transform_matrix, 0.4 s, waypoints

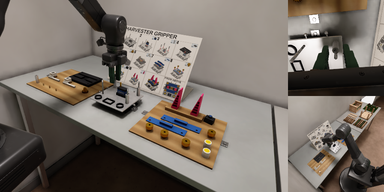R 563 -146 71, 0 0 -100, 98 -22 0, 30. Base. Camera -116 -477 399, 85 24 -47, 31 -95 7
matrix: 0.221 0.975 -0.001 0.563 0.975 -0.221 -0.001 -0.146 -0.001 -0.001 -1.000 0.071; gripper: 0.030
base: 0.000 0.000 0.000

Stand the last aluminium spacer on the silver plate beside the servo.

matrix: 0.221 0.975 0.001 0.557 0.975 -0.221 0.002 -0.112 0.003 0.000 -1.000 0.113
